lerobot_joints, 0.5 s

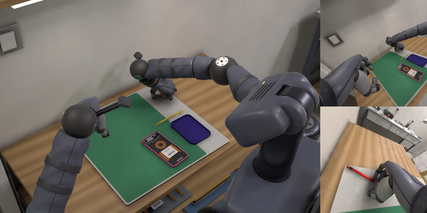R joints 90 27 -111 50 -103 101 -30, 636 -379 803, 12 -8 -99, -57 -82 0, 10, tips 18 29 106, 18 65 107, 6 43 74, -10 40 66, -22 39 60. L joints 78 42 -41 118 81 -84 44, 479 81 1089, 0 -36 -93, -85 49 -18, 13, tips 17 -28 106, 17 -67 107, 6 -44 74, -10 -40 66, -21 -39 60. Torso joints 583. Base. Camera -82 562 1796, 46 -59 -66, -78 -63 2
{"right_j1.pos": 89.8, "right_j2.pos": 26.8, "right_j3.pos": -111.1, "right_j4.pos": 49.7, "right_j5.pos": -102.5, "right_j6.pos": 101.2, "right_j7.pos": -30.3, "right_grip.pos": 11, "right_thumb_x.pos": 17.6, "right_thumb_y.pos": 29.0, "right_thumb_z.pos": 106.2, "right_index_x.pos": 17.5, "right_index_y.pos": 65.0, "right_index_z.pos": 107.3, "right_middle_x.pos": 6.3, "right_middle_y.pos": 43.2, "right_middle_z.pos": 74.3, "right_ring_x.pos": -9.9, "right_ring_y.pos": 40.1, "right_ring_z.pos": 66.0, "right_little_x.pos": -21.7, "right_little_y.pos": 39.0, "right_little_z.pos": 59.9, "left_j1.pos": 77.5, "left_j2.pos": 41.8, "left_j3.pos": -40.5, "left_j4.pos": 117.5, "left_j5.pos": 80.9, "left_j6.pos": -83.7, "left_j7.pos": 44.1, "left_grip.pos": 13, "left_thumb_x.pos": 17.1, "left_thumb_y.pos": -27.5, "left_thumb_z.pos": 106.4, "left_index_x.pos": 17.5, "left_index_y.pos": -66.5, "left_index_z.pos": 107.5, "left_middle_x.pos": 6.2, "left_middle_y.pos": -43.6, "left_middle_z.pos": 74.0, "left_ring_x.pos": -9.9, "left_ring_y.pos": -40.2, "left_ring_z.pos": 66.0, "left_little_x.pos": -21.3, "left_little_y.pos": -39.1, "left_little_z.pos": 59.8, "t1.pos": 582.9, "forward.pos": 0.0, "left.pos": 0.0, "turn_left.pos": 0.0}

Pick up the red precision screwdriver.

{"right_j1.pos": 89.4, "right_j2.pos": 26.8, "right_j3.pos": -111.1, "right_j4.pos": 49.5, "right_j5.pos": -102.6, "right_j6.pos": 100.8, "right_j7.pos": -30.2, "right_grip.pos": 11, "right_thumb_x.pos": 17.4, "right_thumb_y.pos": 29.3, "right_thumb_z.pos": 105.6, "right_index_x.pos": 17.4, "right_index_y.pos": 65.1, "right_index_z.pos": 107.4, "right_middle_x.pos": 6.3, "right_middle_y.pos": 43.2, "right_middle_z.pos": 74.4, "right_ring_x.pos": -10.0, "right_ring_y.pos": 40.2, "right_ring_z.pos": 65.4, "right_little_x.pos": -21.5, "right_little_y.pos": 39.0, "right_little_z.pos": 60.0, "left_j1.pos": 77.5, "left_j2.pos": 41.8, "left_j3.pos": -40.6, "left_j4.pos": 117.4, "left_j5.pos": 80.9, "left_j6.pos": -83.7, "left_j7.pos": 44.1, "left_grip.pos": 13, "left_thumb_x.pos": 16.8, "left_thumb_y.pos": -26.8, "left_thumb_z.pos": 106.9, "left_index_x.pos": 16.8, "left_index_y.pos": -66.7, "left_index_z.pos": 107.8, "left_middle_x.pos": 6.2, "left_middle_y.pos": -43.7, "left_middle_z.pos": 74.0, "left_ring_x.pos": -9.9, "left_ring_y.pos": -40.2, "left_ring_z.pos": 66.0, "left_little_x.pos": -21.0, "left_little_y.pos": -39.2, "left_little_z.pos": 59.8, "t1.pos": 582.9, "forward.pos": -0.1, "left.pos": 0.0, "turn_left.pos": 0.0}
